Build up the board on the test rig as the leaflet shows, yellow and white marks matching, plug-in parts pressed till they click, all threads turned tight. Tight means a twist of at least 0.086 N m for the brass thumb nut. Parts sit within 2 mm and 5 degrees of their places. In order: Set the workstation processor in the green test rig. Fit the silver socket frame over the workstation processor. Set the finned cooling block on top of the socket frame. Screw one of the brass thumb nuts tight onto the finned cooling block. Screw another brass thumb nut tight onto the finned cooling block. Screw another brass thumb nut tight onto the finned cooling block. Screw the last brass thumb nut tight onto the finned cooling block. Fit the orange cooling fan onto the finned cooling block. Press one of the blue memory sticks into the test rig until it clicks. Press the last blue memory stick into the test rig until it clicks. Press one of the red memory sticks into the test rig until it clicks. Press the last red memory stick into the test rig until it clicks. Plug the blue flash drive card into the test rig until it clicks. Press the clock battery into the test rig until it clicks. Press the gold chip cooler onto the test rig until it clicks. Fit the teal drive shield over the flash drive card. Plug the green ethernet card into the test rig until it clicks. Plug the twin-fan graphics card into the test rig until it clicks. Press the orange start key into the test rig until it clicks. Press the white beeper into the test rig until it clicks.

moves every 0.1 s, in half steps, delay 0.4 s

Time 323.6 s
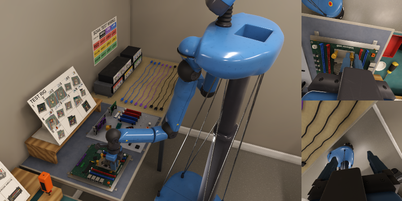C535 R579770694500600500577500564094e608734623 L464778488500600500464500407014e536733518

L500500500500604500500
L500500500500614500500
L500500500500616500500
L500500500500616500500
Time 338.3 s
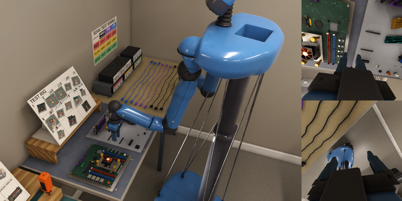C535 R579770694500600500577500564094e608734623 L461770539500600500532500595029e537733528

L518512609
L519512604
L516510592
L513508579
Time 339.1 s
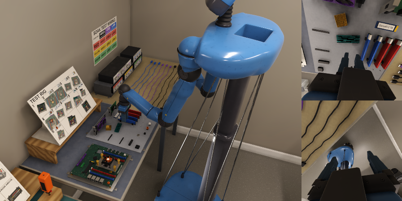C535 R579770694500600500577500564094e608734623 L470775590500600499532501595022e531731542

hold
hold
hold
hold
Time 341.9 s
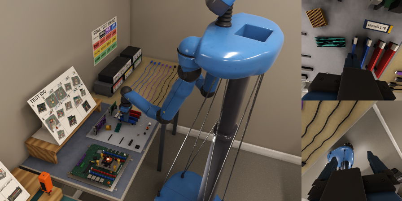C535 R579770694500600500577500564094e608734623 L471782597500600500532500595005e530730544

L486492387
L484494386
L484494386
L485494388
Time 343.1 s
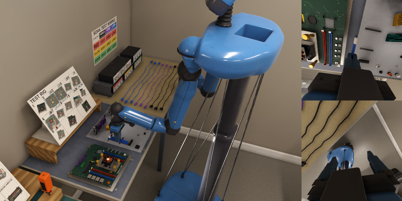C535 R579770694500600500577500564094e608734623 L462774531500600501533499595005e539734526

L498510488
hold
hold
hold
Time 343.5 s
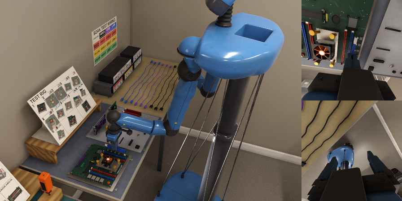C535 R579770694500600500577500564094e608734623 L461775518501600500533500595005e538734524

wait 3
L498510501
L498520501
L500520500
L500516500
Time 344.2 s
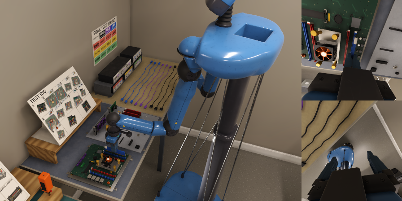C535 R579770694500600500577500564094e608734623 L460775517500600500533500595005e538734524

L500514500
L500510500
L500506500
hold
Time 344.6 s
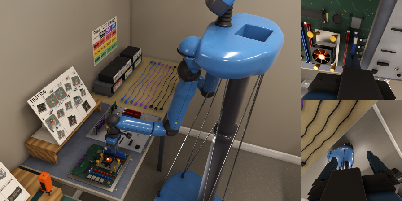C535 R579770694500600500577500564094e608734623 L460779517501600500533500595005e538734524

hold
hold
L500512500
L500518500
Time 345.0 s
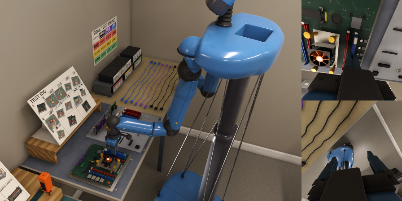C535 R580770694500600500577500564094e608734623 L460781517500600500533500595005e538734524

L500526500
L500532500
L500536500
L500540500
L500542500
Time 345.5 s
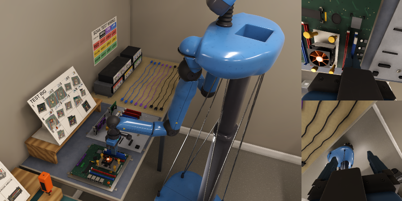C535 R580770694499600500577501564094e608734623 L460781517500600499533500595005e538734524

L500540500
L500532500
L500524500
L500516500
L500510500
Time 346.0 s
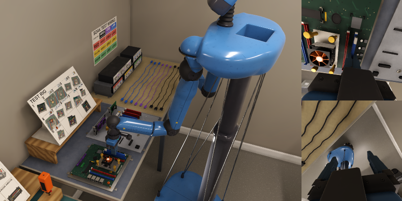C535 R581770695499600500577501564094e608734623 L460781517500600499533501595005e538733524

L500506500
L500504500
hold
hold
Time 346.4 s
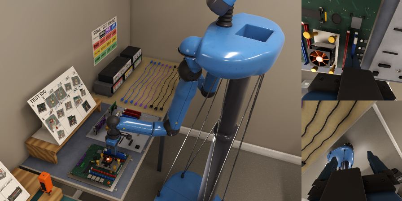C535 R580770694499600500577501564094e608734623 L460781517500600499533500595005e538734524

L500500500
hold
L500498500
L500496500
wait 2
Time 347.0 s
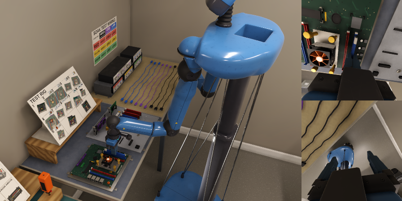C535 R579770694500600500577500564094e608734623 L460781517500600500533500595005e539734524

L500496500500500500510
L500496500500500500508
hold
hold
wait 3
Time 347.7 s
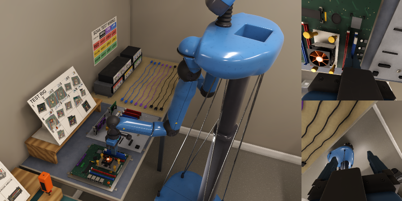C535 R579770694500600500577500564094e608734623 L460781517500600500533500595005e539734524

hold
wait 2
L501476502
L502458510
L507466545
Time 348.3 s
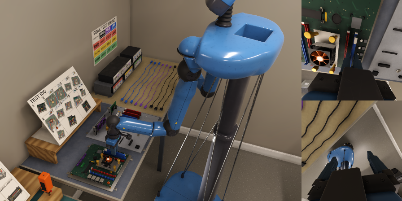C535 R579770694500600500577500564094e608734623 L460780517500600500533500595013e538734524

L513484583500500500503
L517494605
L519500615502500499504
L520502619
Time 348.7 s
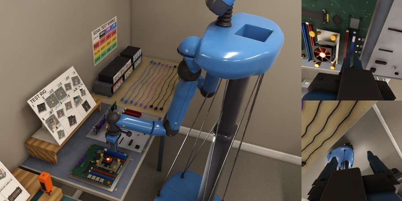C535 R579770694500600500577500564094e608734623 L460775519500600500532500595013e538734524

L520502619
L520502619
L518502618502498499503
L518502618
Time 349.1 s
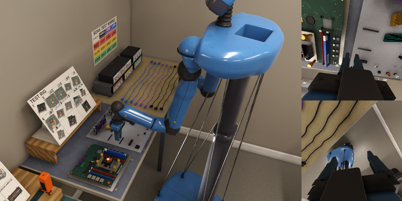C535 R579770694500600500577500564094e608734623 L465774546500600500533500595017e540734528

L518504618
L519506615
L517506609
L515504595
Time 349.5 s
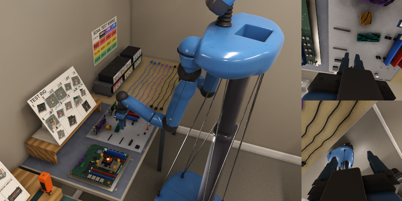C535 R579770694500600500577500564094e608734623 L469774572500600499532500595020e536733534

L511504579
L509504561
L507502545
L504502522
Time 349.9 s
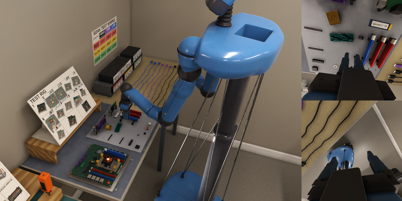C535 R579770694500600500577500564094e608734623 L472775594500600500532500595020e532731541

hold
hold
hold
hold
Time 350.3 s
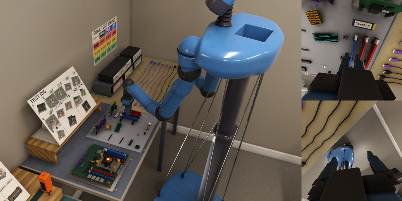C535 R579770694500600500577500564094e608734623 L474776606500600500532500595020e529728549

hold
L500514500
L500530500
L502532499
L502528499
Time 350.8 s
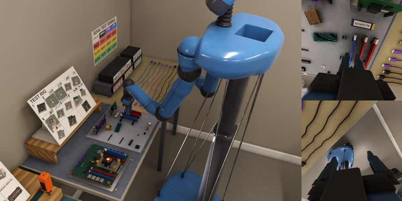C535 R579770694500600500577500564094e608734623 L474776606500600500532500595020e529728549

L500526500
L499524498
hold
L500504500
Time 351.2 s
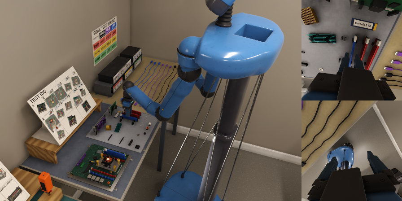C535 R579770694500600500577500564094e608734623 L474782606500600500532500595020e529729548

hold
hold
L502498499500502500480
hold
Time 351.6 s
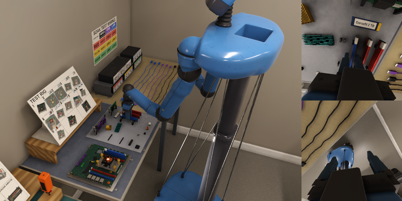C535 R579770694500600500577500564094e608734623 L474786606500600500532500595020e529729548

hold
hold
hold
hold
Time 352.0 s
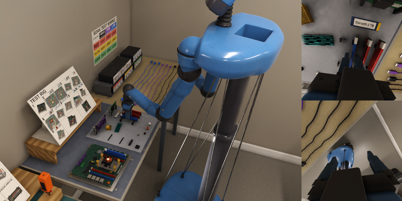C535 R579770694500600500577500564094e608734623 L474786606500600500533500595020e530729548

hold
hold
L499474498
L496452491
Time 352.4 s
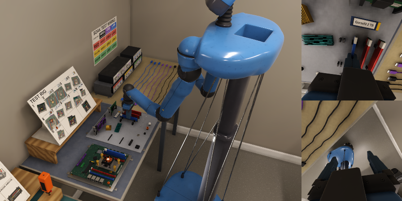C535 R579770694500600500577500564094e608734623 L474786606500600500533500595005e530729548

L490452457
L483462418
L478472395
L476480383
L474482377
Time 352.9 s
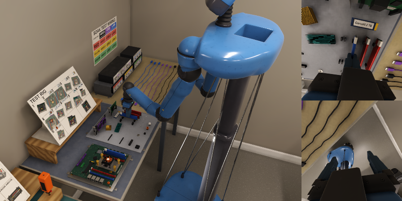C535 R579770694500600500577500564094e608734623 L474781605500600500533500595005e529729548

L474482377
L475484379
L475484379
L474484377
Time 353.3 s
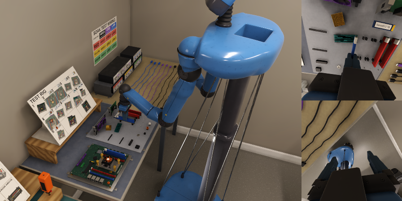C535 R579770694500600500577500564094e608734623 L469774584501600501533499595005e533732538

L471484376499500503500
L471484376498500505500
L471484376498500505500
L472482378498500505500
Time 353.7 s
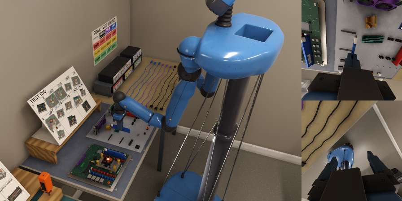C535 R579770694500600500577500564094e608734623 L463769553501600501533499595005e536733529

L472482378
L472488378496500501500
L471494376
L473506382499500496500
